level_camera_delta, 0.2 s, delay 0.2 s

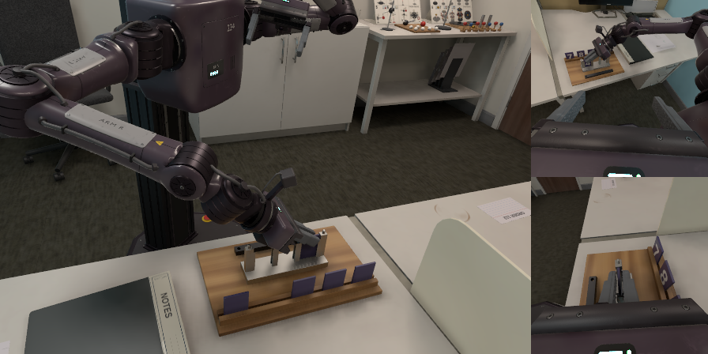R 115 497 562, 76 60 27, 33 1 -94, 10. L 34 221 913, -21 61 -76, -98 -13 17, 110. Base. Camera 575, 3 54 84, 100 -6 0

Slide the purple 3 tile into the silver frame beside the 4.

R500499500500500500520 L500500500 B500500500
